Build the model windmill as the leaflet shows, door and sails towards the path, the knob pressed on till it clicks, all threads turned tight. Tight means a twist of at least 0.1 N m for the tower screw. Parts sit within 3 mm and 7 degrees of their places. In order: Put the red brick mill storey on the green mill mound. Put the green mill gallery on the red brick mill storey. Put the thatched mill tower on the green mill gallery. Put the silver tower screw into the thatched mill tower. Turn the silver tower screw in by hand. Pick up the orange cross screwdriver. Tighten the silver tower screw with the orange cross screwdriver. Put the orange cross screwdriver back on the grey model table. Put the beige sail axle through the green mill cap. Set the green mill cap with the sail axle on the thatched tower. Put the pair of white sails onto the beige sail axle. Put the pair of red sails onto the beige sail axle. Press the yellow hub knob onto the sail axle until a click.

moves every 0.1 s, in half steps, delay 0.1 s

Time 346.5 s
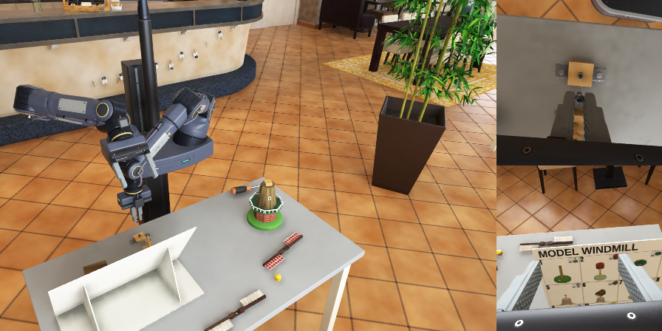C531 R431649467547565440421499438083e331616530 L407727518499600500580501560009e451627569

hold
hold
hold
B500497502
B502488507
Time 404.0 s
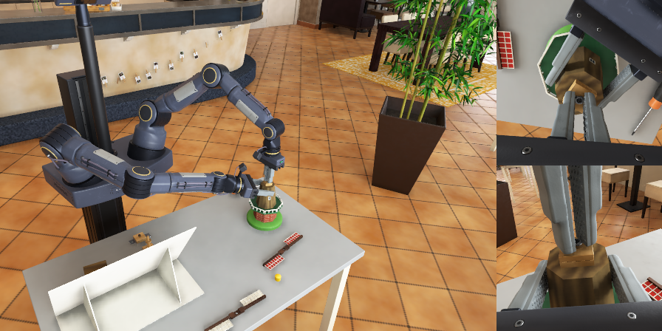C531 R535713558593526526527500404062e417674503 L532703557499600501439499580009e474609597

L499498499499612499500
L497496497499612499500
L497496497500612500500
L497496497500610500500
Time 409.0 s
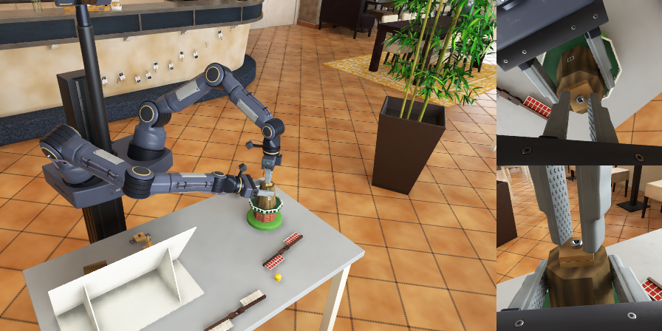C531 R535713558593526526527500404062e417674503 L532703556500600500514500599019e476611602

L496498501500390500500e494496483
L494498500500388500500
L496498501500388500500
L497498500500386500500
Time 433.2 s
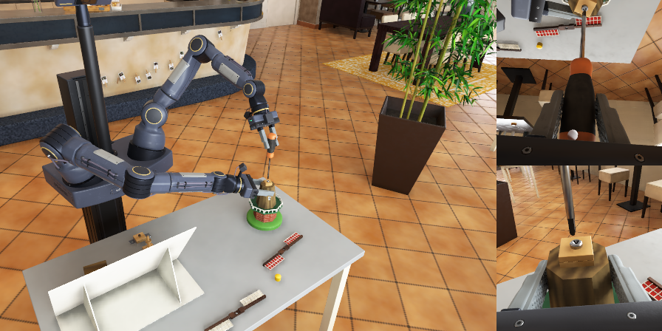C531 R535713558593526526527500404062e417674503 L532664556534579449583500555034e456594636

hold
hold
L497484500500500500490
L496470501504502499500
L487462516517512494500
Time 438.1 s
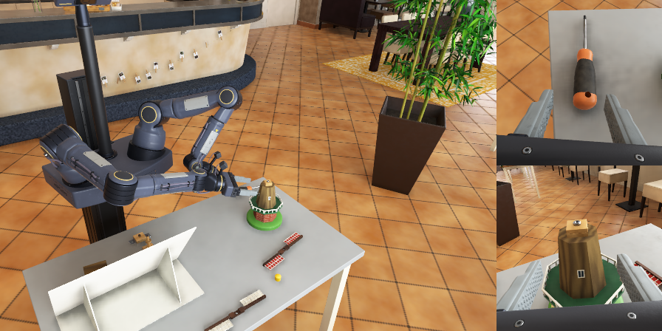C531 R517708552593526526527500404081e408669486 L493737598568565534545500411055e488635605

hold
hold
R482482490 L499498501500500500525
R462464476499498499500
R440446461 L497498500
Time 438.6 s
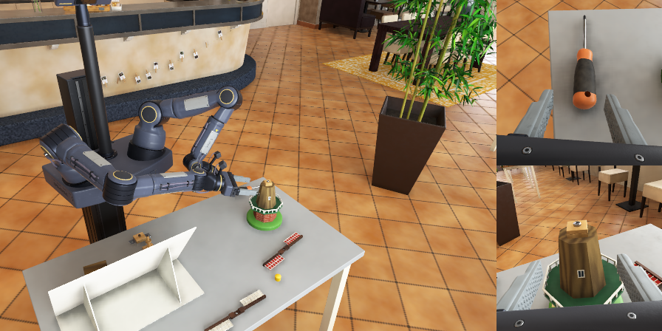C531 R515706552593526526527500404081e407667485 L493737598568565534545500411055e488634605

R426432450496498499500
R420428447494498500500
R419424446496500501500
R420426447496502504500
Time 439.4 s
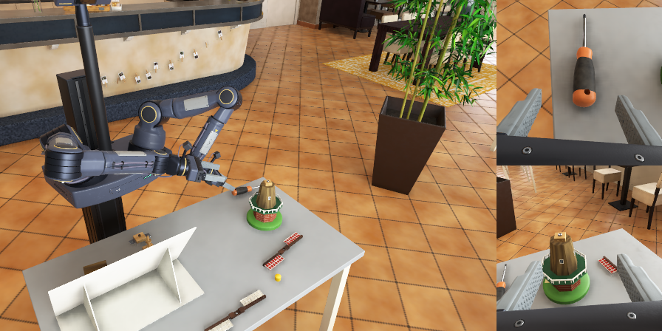C531 R484678530592531524527495404081e377631466 L491737596568565534545500411080e488635603

R417424442494510511500 L424486412492500514500e489502442
R420428444496512513500 L417486405492500514500e488508435
R419426443496516513500 L415488401492500517500e485510435
R419426443496518513500 L417488402492500517500e481508437
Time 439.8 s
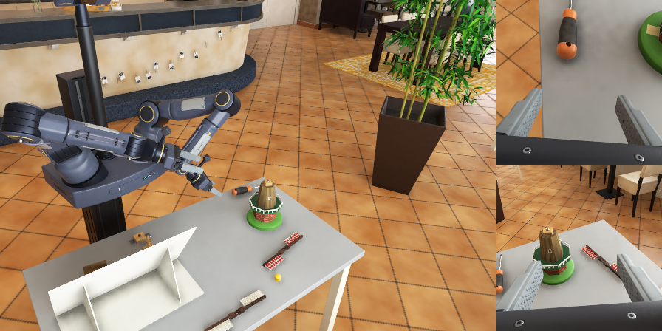C531 R466663518591539516520493402081e352604475 L476734579561573531545500411080e486636591

R417424444499518513500 L417486402490498516500e477508435
R419426443499520513500 L415486403490498516500e475510434
R419428443499522513500 L418488406492500517500e474512438
R419424443502524513500 L418488403492500517500e468512438
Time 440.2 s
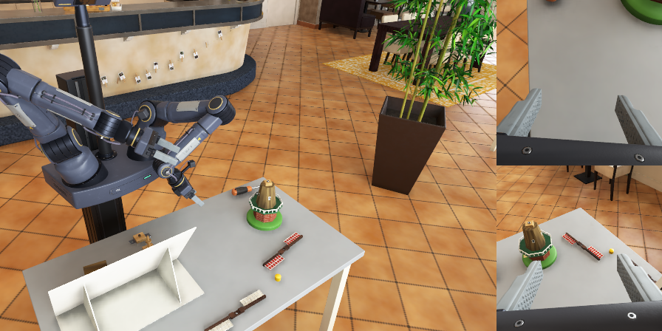C531 R449648505588548502507493401081e328583504 L458732558552582526546500411080e481638577

R414424439502526513500 L417486402490500516500e467516440
R413424437502530513500 L415484401490500516500e465518441
R417426442503530511500e470504602 L418486403492500517500e461514442
R416426440504532510500e481510591 L417488402492500517500e455514443
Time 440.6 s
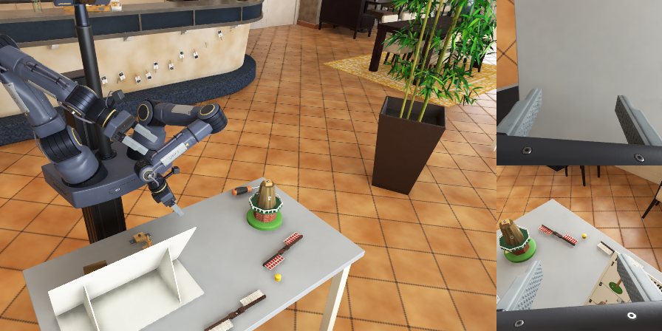C531 R431632493582555487488494401081e315579533 L440729537541588521546500411080e473641563

R414424439506532508500e495508582 L415486401490500516500e451516444
R414422439504534507500e509506571 L415488401489500517500e450518445
R416422443506534506500 L417494402489500517500e448520450
R416424443507536504500 L417500402489500517500e443524450
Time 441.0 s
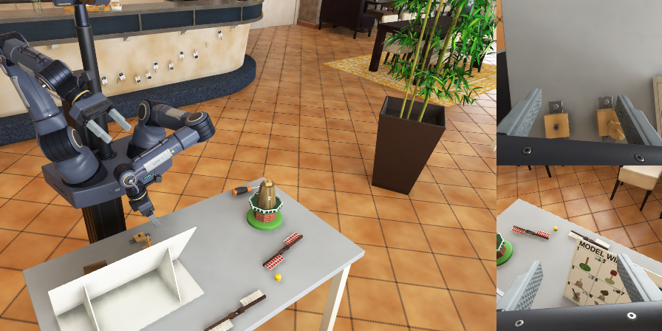C531 R414617480574561471466496406081e313581551 L422726515530594516546501411080e463644551

R419426443507536501500 L417506402489500517500e440528453
R433438454504530501500 L417516402487498519500e442538457
R449454467504522501500 L417522402488498521500e436542457
R474476486 L420526405487500519500e432538464
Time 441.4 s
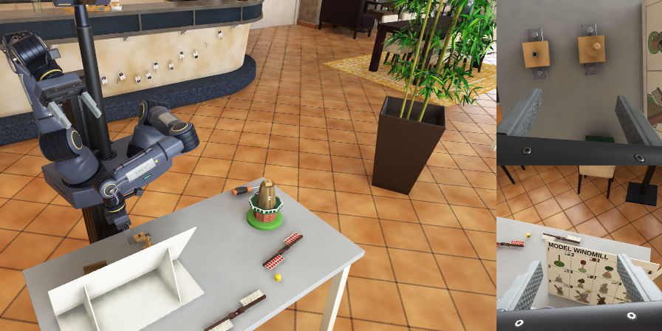C531 R397602468564564457444500417081e318581558 L403728494517598510547501412080e449651540

R491490497500504500500 L421530406487500519500e426540467
L437524424489500517500e439536474
L457514447490500513500e457522484
L477508472e476514493
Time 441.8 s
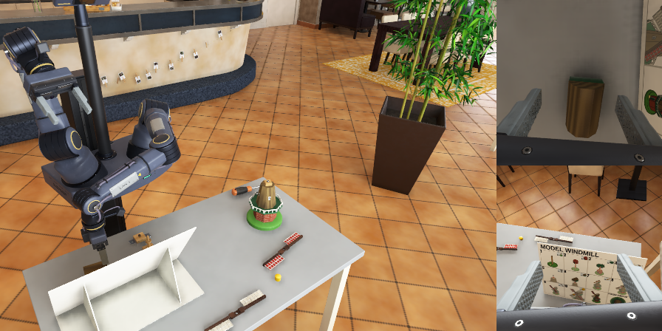C531 R393599465561565454440500420081e319580558 L387734475503600503547501412080e434659533

L494502492
hold
hold
hold
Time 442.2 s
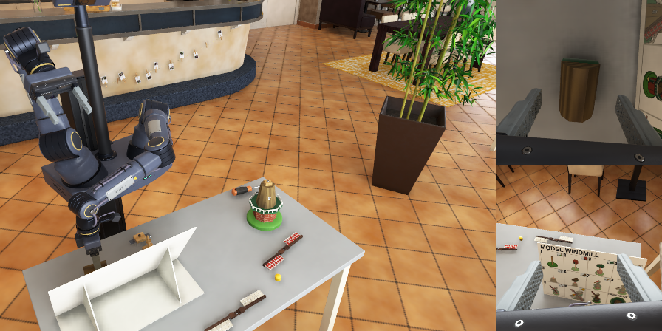C531 R394599466561565454440500420081e319581558 L384735471500600501547501412080e431661532

hold
R500500506 L501498504
R501500507 L504498504
hold
R501498504
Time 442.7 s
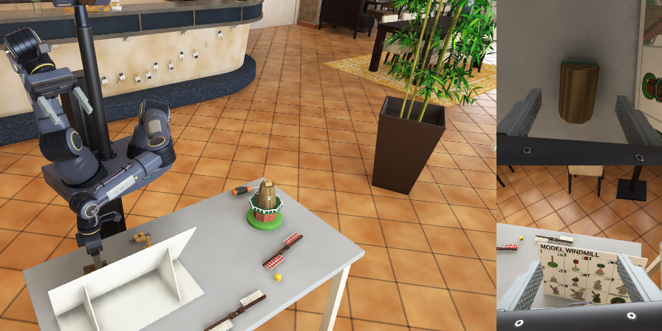C531 R394600466561565454440500420081e319581558 L384735471500600500547500412080e431660532

hold
hold
L499510504
L499522504
L499536501
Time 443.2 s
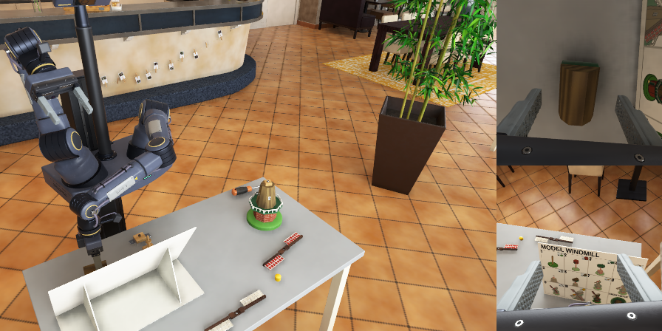C531 R394600466561565454440500420081e319581558 L384737472500600501547500412080e431661532

L499546501
L497552503
L499550504
L500538503
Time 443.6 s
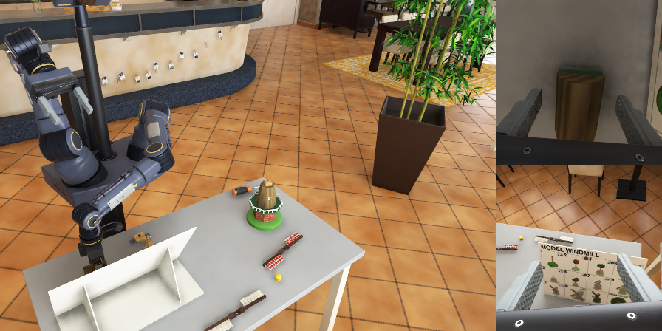C531 R394600466561565454440500420081e319581558 L384747472500600501547501412080e429666532

L500528503e499524504
L499514501
hold
hold
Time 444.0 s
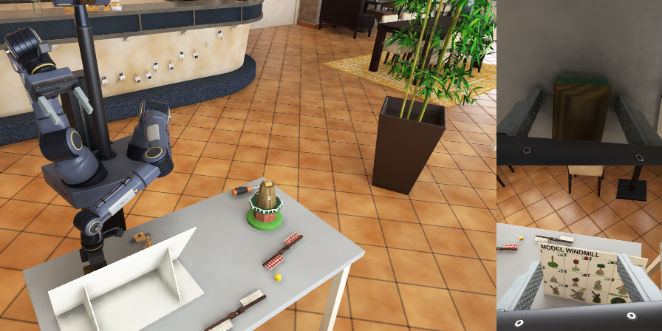C531 R394600466561565454440500420081e319581558 L384752472500600501547500412080e428670532

hold
L500498503499500501460
L500498503499500501460
L501498501500500500460
hold
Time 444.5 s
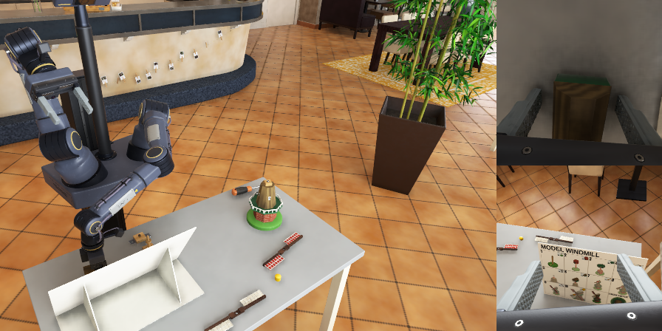C531 R394600466561565454440500420081e319581558 L384752472500600500547500412080e429670532

L500498503499500499460
L500498503499500499460
L500498503500500500490
L499498501500500500490
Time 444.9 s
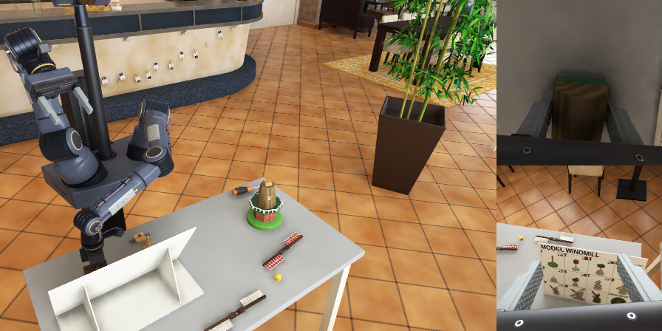C531 R394600466561565454440500420081e319581558 L384752472500600500547500412051e429670532

L499498501500500500490
hold
L500498503
hold
hold
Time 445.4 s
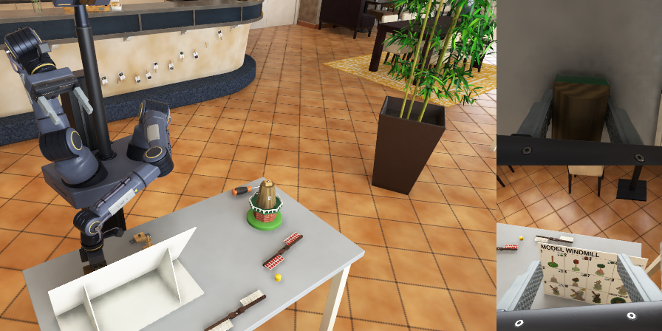C531 R394600466561565454440500420081e319581558 L384752472500600500547500412051e428670532

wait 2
L500480503
L503462503499500501500
L511446508497492514500
L524440515495484528500
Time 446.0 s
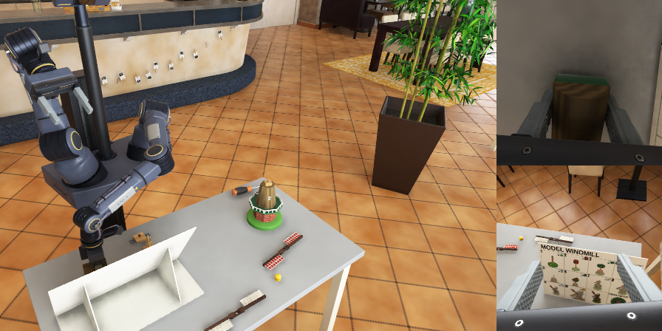C531 R394600466561565454440500420081e319581558 L384748472500600500547500412051e430668532

L538448521492476543500e619506552
L543464525491470552500e625534569
L546470525491466555500e621550588
L546470525489466554500
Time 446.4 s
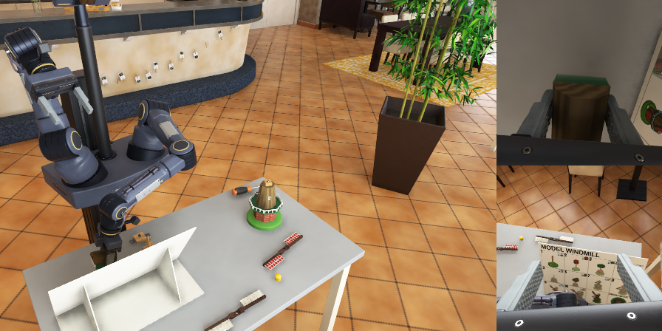C531 R394600466561565454440500420081e319581558 L391738475472596492560511420051e453668542

L548470525489464554500
R499498504 L550470526488462552500
L550470526489460551500
L553468529491458550500e549554615
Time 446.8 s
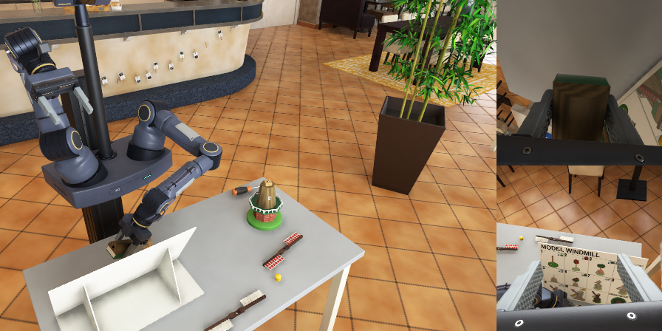C531 R394600466561565454440500420081e319581558 L401732480442577473571531437051e473681564

L554468530489456548500e537550617
L555470529489454548500e527546618
L558470529492452548500e516544616
L560470528493452547500e501546610
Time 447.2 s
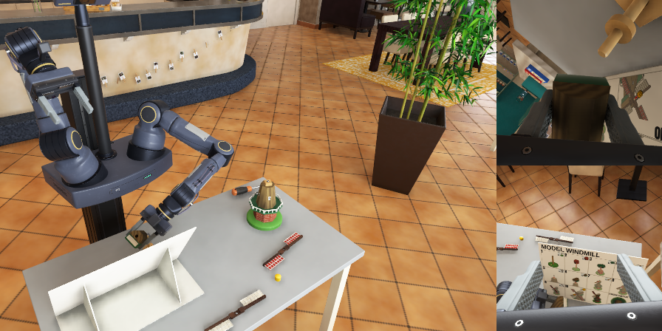C531 R394599466561565454440500420081e319581558 L413725486432550447573554458051e482692590

L563470530493450547500e490550613
L563470530493450544500e484542602
L564470532495448542500e487522593
L567472532498446542500e495496582
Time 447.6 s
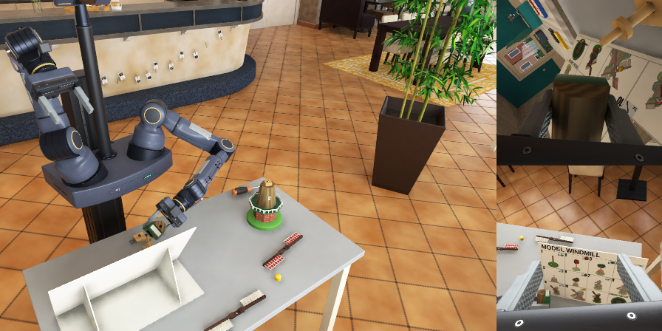C531 R394599466561565454440500420081e319581558 L427719492444526421562576481051e481701613

L567472532500446542500
L568472533500446542500
L570474535502444544500
L571476536503444542500
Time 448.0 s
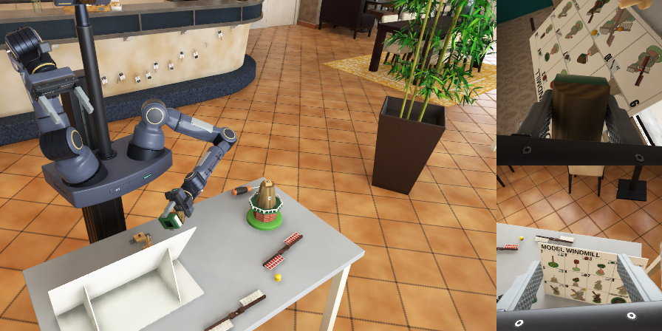C531 R394599466561565454440500420081e319580558 L441713499474512404537593502051e485691627

L571478539506444540500
L571480539509444539500e513450504
L570482540510446541500e511450500
L568482542512446539500e508458500
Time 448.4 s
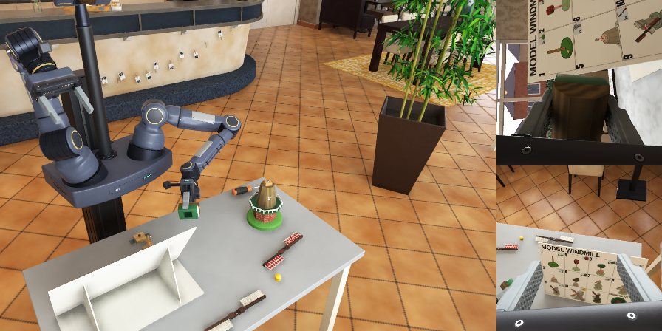C531 R394599466561565454440500420081e319580558 L457709507511515402503599515051e489678629

L570482543515446539500
L568482544517446542500
L563484545517450542500
L561484546517450542500
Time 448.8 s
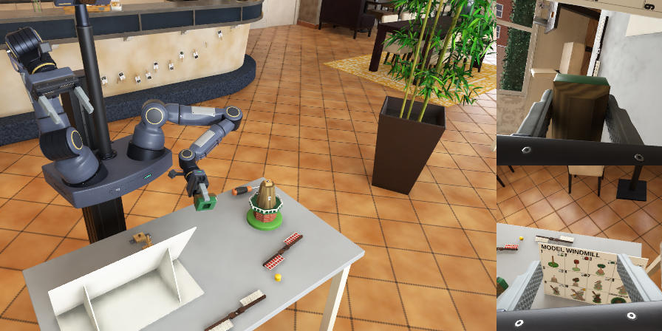C531 R394599466561565454440500420081e319581558 L473706516541534415465592519051e490667630

L561484546520452542500
L560484545520454542500e494428500
L559482546522456544500e490432507
L554482547523458545500e489438509
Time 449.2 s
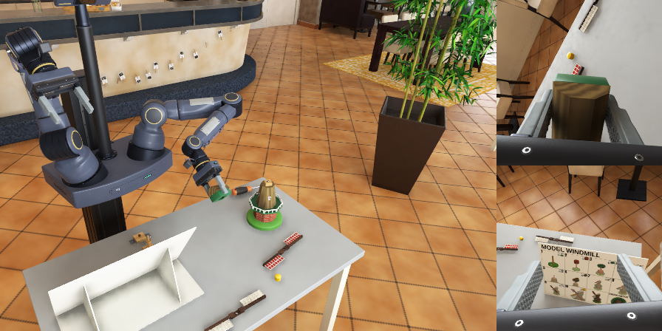C531 R394599466561565454440500420081e319581558 L487703526553560440432573513051e490651630

L550482549523460545500e487446504
L549484548525462546500e490458502
L549482548525462549500e494474497
L546482548525466549500e500490492
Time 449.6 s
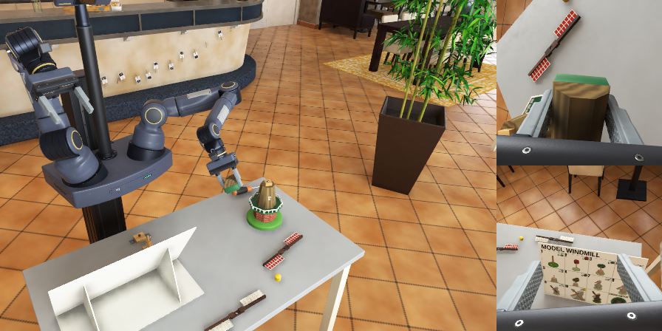C531 R394599466561565454440500420081e319581558 L499700537542585468410544499051e488640632

L546480548525468549500
L543480545523472548500
L532484536520478539500
L523486528516482530500
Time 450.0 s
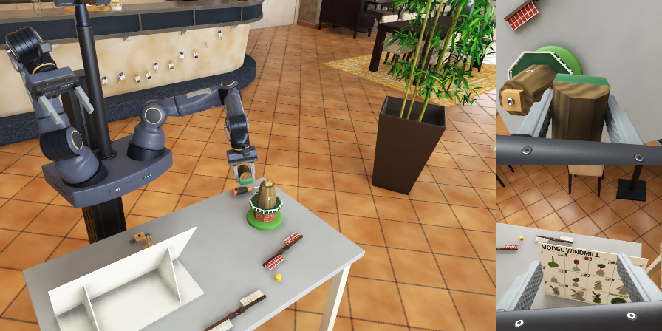C531 R394599466561565454440500420081e319580558 L510696547513599492402512482051e488638629

L511492514
L503496506503496503500
L499498501500500500500
hold
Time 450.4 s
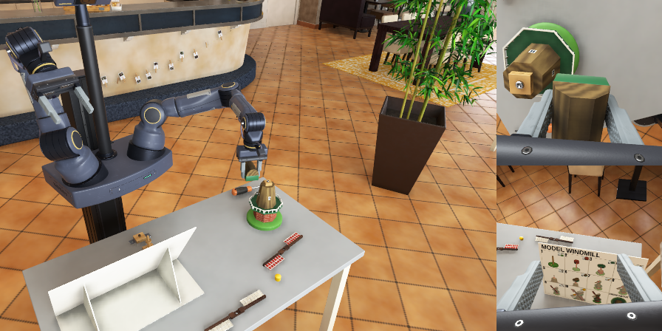C531 R394599466561565454440500420081e319581558 L513695550500600500403500474051e489638625

hold
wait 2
L496498499
L494498497
hold
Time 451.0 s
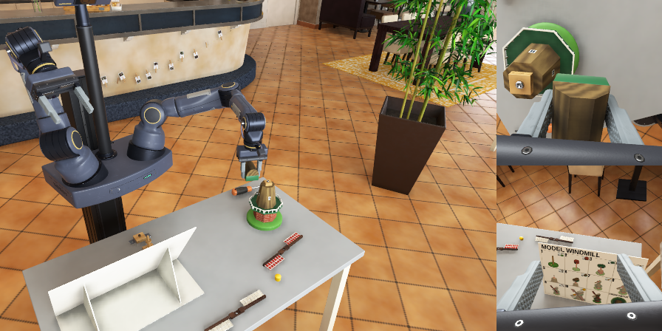C531 R394599466561565454440500420081e319581558 L513695550500600499403500474051e489638625

hold
hold
L511502506
L527506510
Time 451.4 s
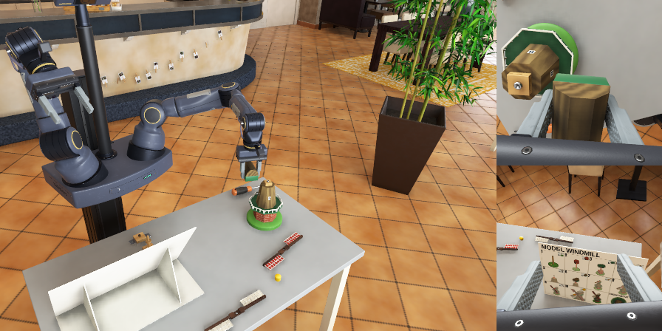C531 R394599466561565454440500420081e319581558 L513695550500600499403500475051e489638625

L545512514
L558514515
L564518518
L560518516501500499500e507524484
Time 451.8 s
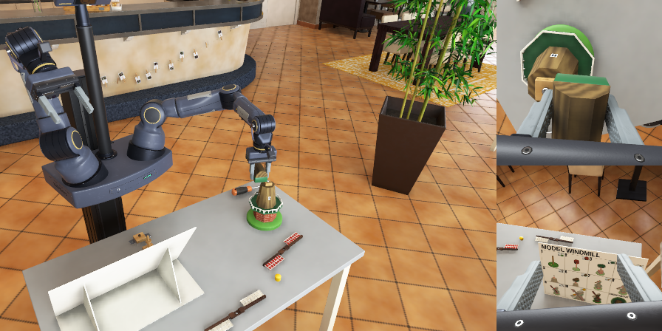C531 R394599466561565454440500420081e319581558 L524698553500600500403500474051e489641624

L540514511
L520514505
L506510503
L501508501
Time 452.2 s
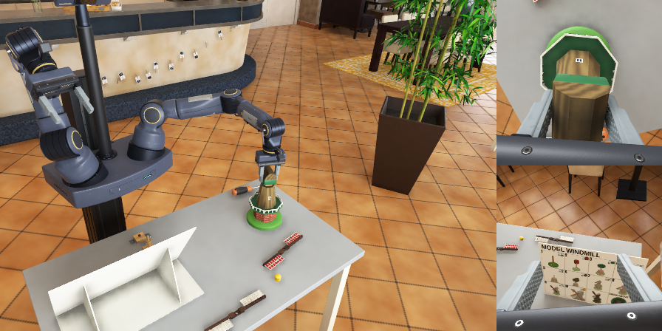C531 R394599466561565454440500420081e319581558 L532702555500600500403500475051e490645621

L499506501
L499508501
hold
hold
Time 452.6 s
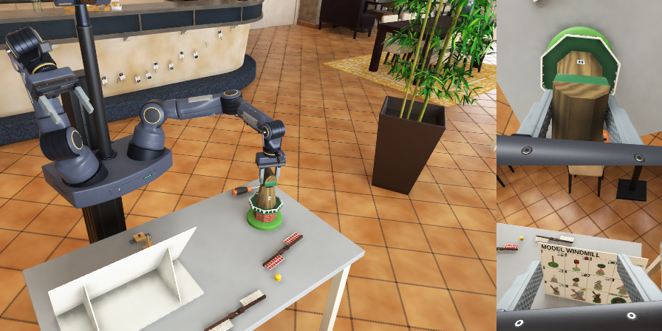C531 R394599466561565454440500420081e319581558 L532704555500600500403500474051e491646622

hold
L497504500
L497510500500498500500
L497510500
L497506500
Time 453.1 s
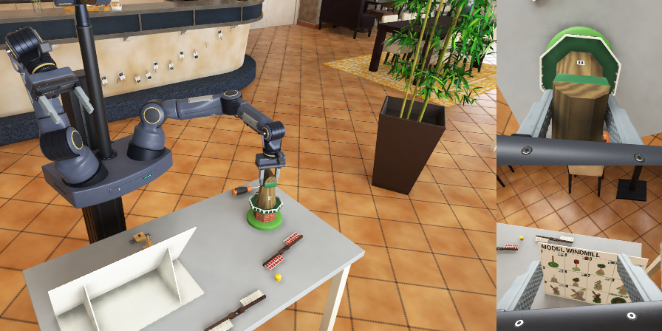C531 R394599466561565454440500420081e319581558 L532705555500600500403500474051e491646622

hold
hold
R500524506501492504460
R504554513503484508460
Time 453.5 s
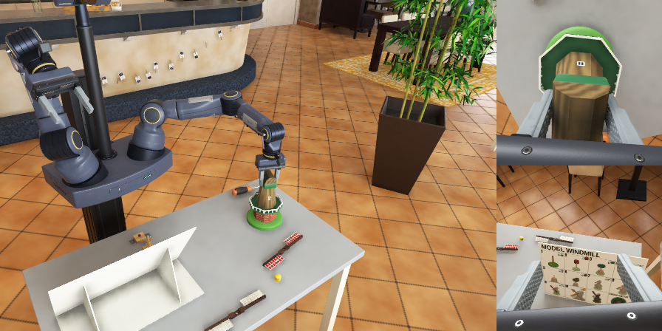C531 R394599466561565454440500420081e319581558 L532706555500600500404500474051e491647621

R509586517503474511460
R512608522506466514460
R512616525507462513500
R512616525506462511500
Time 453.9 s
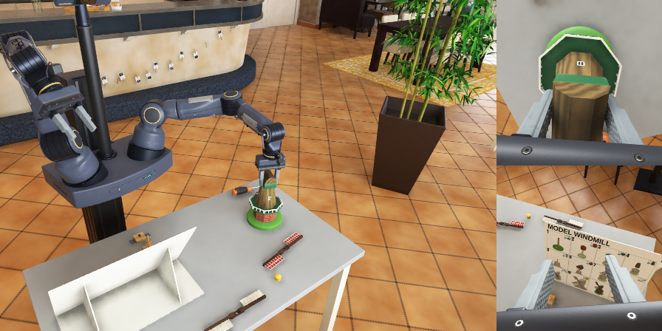C531 R397617470563571467455498411048e316580553 L532706555500600500404500474051e491647621

R512616525506462508500
R512618525506462506500
R512618525506462503500
R512614525504464501500
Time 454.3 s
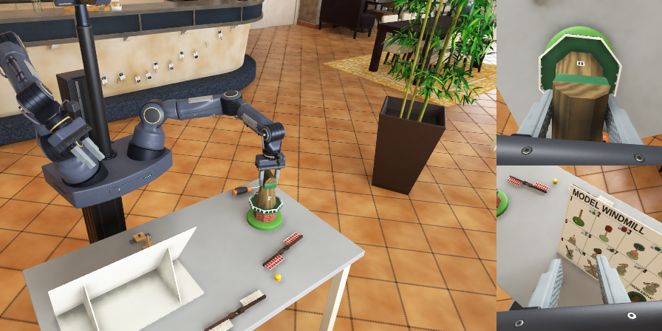C531 R400642475564576489483500402037e314579541 L532706555500600500404500474051e491647621

R512612525504464499500
R512614525504464496500
R512612525504466493500
R512614525506466491500
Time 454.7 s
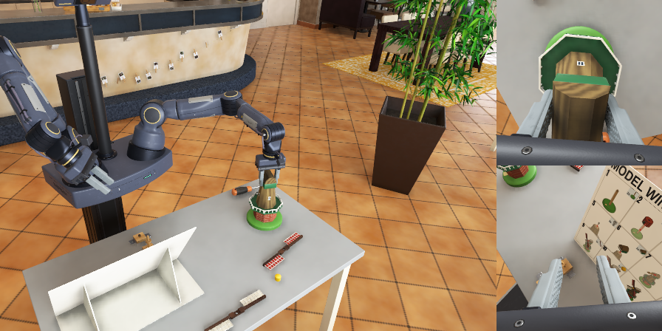C531 R403667480565575510510504401037e320579522 L532706555500600500404500474051e491647622

R512612522506466489500
R512610522504468487500
R512610522503468486500e537578368
R512614525503468483500
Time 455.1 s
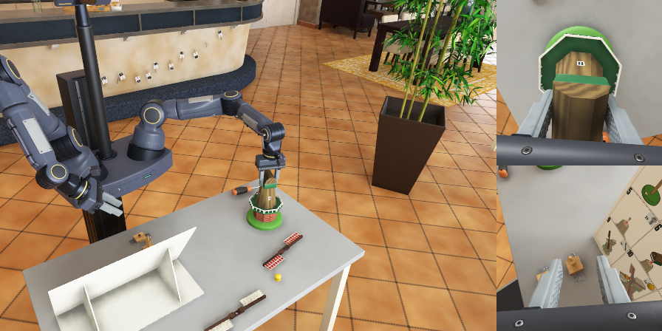C531 R406692485566569529534507406037e331587495 L532706555500600501404500474051e491647622

R512610522503472480500
R513606524504474479500
R509586520503478483500
R506564517501484487500
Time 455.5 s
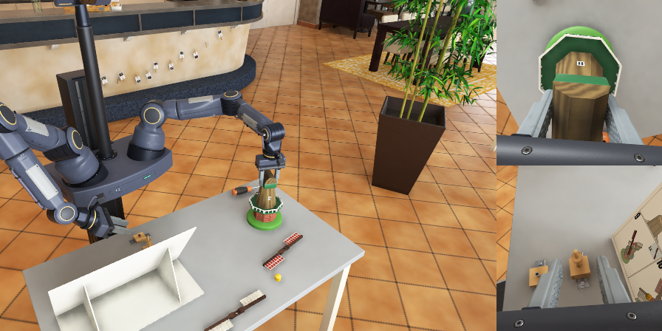C531 R409716490567559545554503416037e336611468 L532706555500600500404500474051e491647622

R503532508500492494500
R499510501
R497500500500500500500
hold
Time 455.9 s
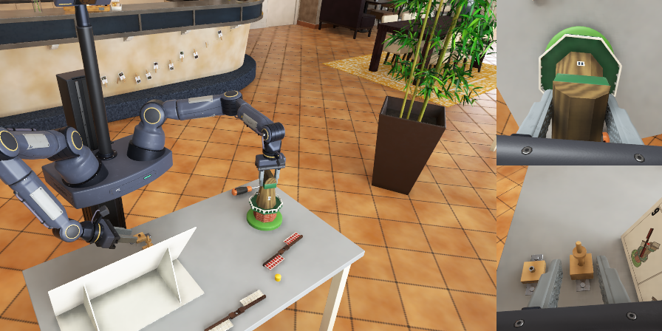C531 R410725492566555551561500421037e337622462 L532706555500600500404500474051e491647622

R500500503
R507504507
R514510514
R523520520
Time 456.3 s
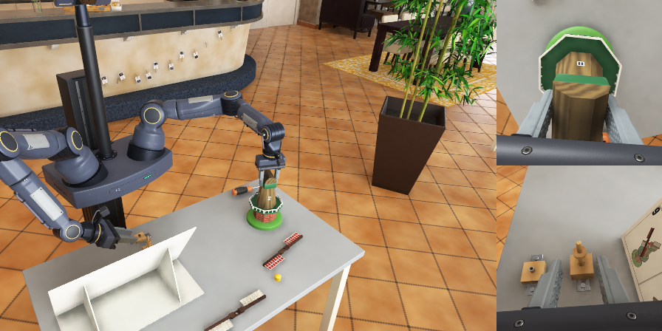C531 R411726493567555551561500421037e338623461 L532706555500600500404500474051e491647622

R529526525
R533526529
R531526528
R526520522
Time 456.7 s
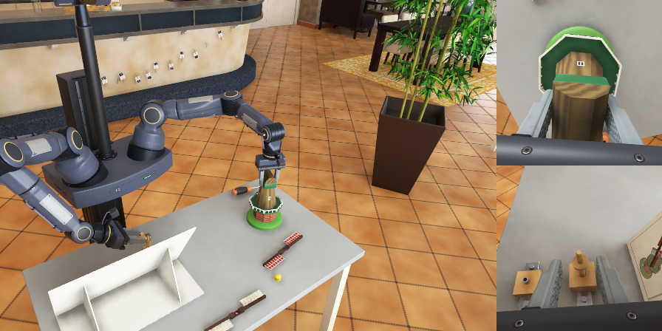C531 R417731498566555551561500421037e341630458 L532706555500600500404500474051e491647622

R519514515
R509508508
hold
hold
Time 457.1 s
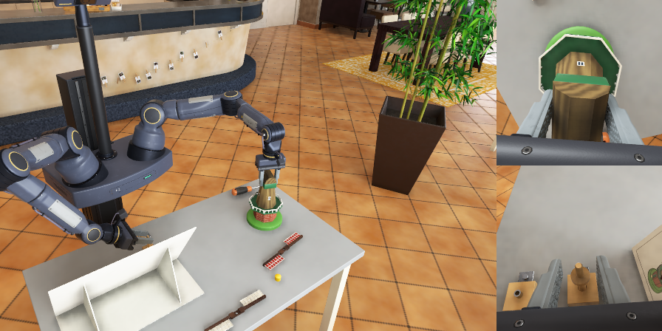C531 R422734501566555551561500421037e344636456 L532706555500600500404500474051e491647622

R499498501
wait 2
R497500500
R497500497
hold
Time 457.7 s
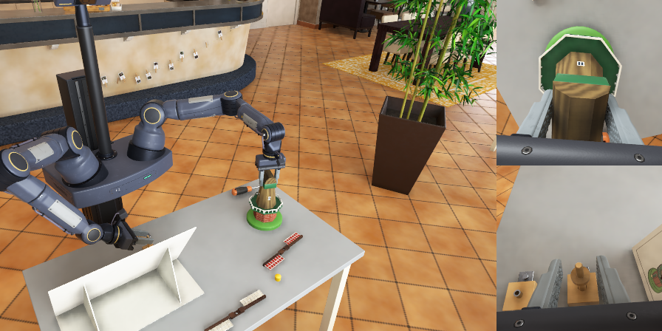C531 R422735501566555551561500421037e344636456 L532706555500600500404500474051e491647622

hold
R499498501
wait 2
R500498503
R499498504499500499500
hold
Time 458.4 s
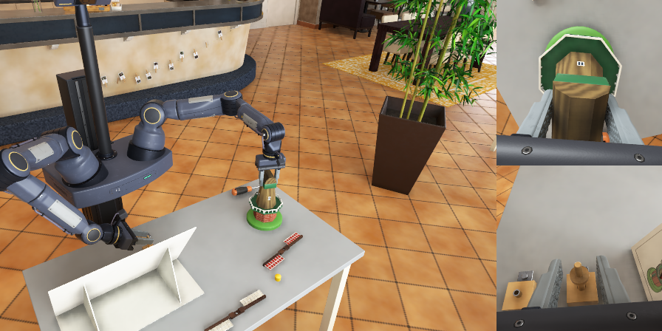C531 R422734501567555551561500421037e344636456 L532706555500600500404500474051e491647622

R499500501
hold
hold
R499498501500500500464
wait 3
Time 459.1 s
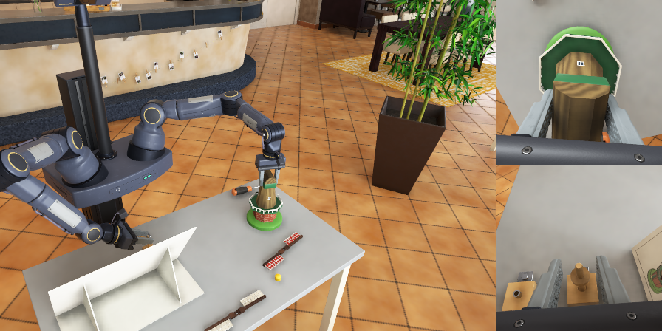C531 R422734501567555551561499421037e343636456 L532706555500600500404500474051e491647622

hold
hold
hold
hold
